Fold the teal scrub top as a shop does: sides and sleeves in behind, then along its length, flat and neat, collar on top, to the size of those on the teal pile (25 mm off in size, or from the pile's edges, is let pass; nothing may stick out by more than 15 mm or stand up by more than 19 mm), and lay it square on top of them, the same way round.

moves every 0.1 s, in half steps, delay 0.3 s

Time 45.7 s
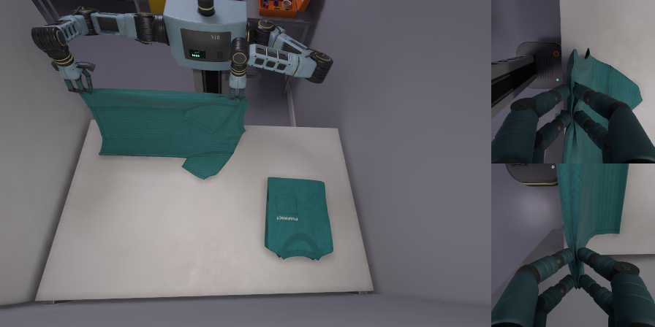C564 R352697420500600499503499400001t518495631i519512632m481514631r481496631e346675488 L505697425500600499503499400000t518507632i519490632m481492632r481509632e579658431

hold
hold
hold
hold
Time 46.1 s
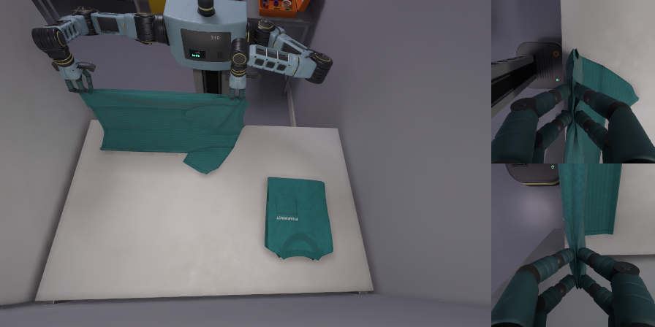C564 R353698417500600500503500400001t518495631i519512632m481514631r481496631e346675487 L505698423500600500503500400000t518507632i519490632m481492632r481509632e579658431

hold
hold
hold
hold
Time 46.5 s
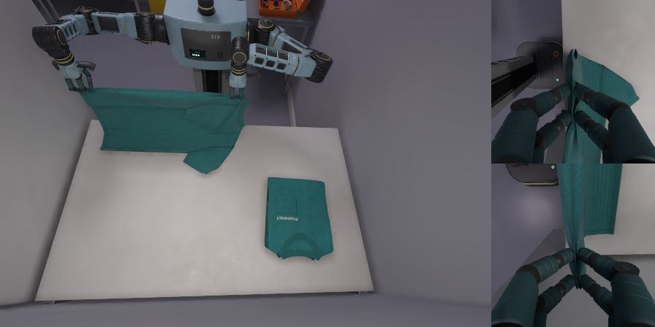C564 R352697418500600500503500400001t518495631i519512632m481514631r481496631e346675487 L505697424500600500503500400000t518507632i519490632m481492632r481509632e579658431

hold
hold
hold
hold
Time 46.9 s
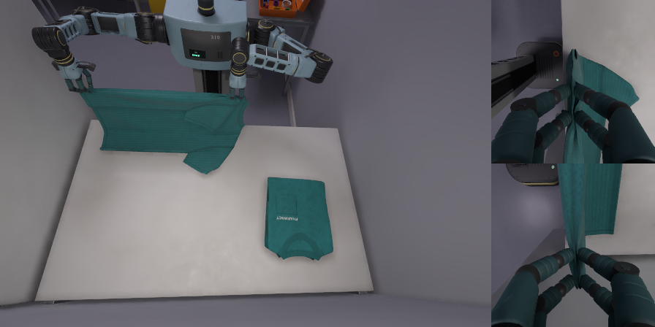C564 R352697418500600500503500400001t518495631i519512632m481514631r481496631e346675487 L505697424500600500503500400000t518507632i519490632m481492632r481509632e579658431

hold
hold
hold
hold
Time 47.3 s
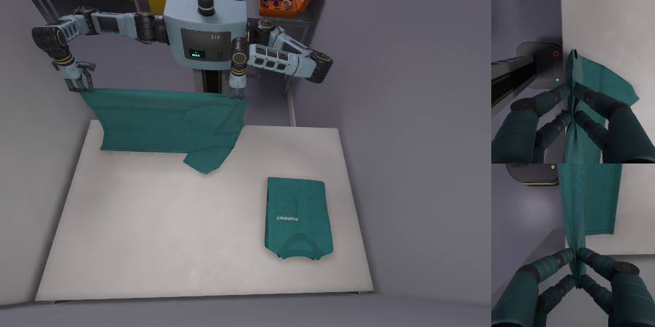C564 R352697418500600500503500400001t518495631i519512632m481514631r481496631e346675487 L505697424500600500503500400000t518507632i519490632m481492632r481509632e579658431

hold
hold
hold
hold
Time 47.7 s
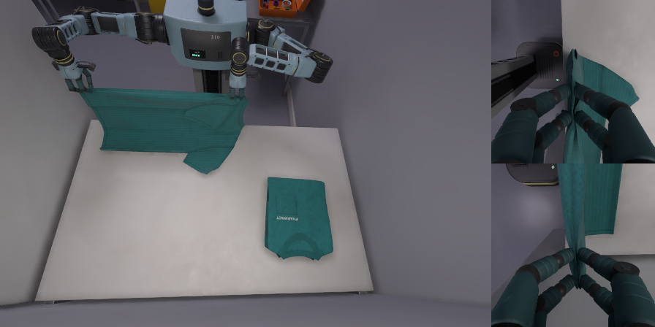C564 R352697418500600500503500400001t518495631i519512632m481514631r481496631e346675487 L505697424500600500503500400000t518507632i519490632m481492632r481509632e579658431

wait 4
R503488492497500499500 L502490495496500502500
R503478483494498501500 L503480488494500501500
R504470474491498500500 L504472479491500500500
R502466471489500500500 L506468473489500500500
R503462468487500499500 L504464470487500499500
R503460468485500500500 L504460465485500500500
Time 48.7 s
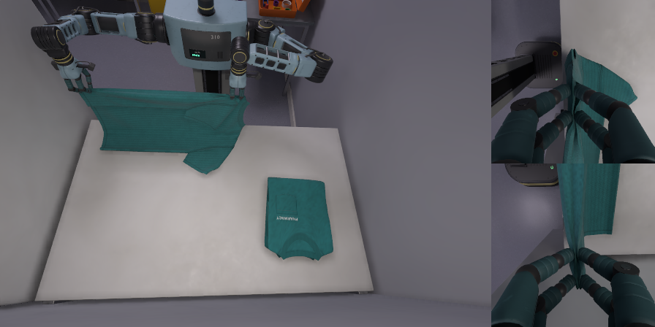C564 R353696417500600498504498400001t518495631i519512632m481514631r481496631e345674485 L505696422500600498503498400000t518507632i519490632m481492632r481509632e579657431

R504456465485500500500 L503458463485500500500
R503454463485500500500 L503456462485500500500e495470502
R504452459483500501500 L504454459482500499500e496462506
R505450456482500499500e497488464 L503450457482500499500e496462506
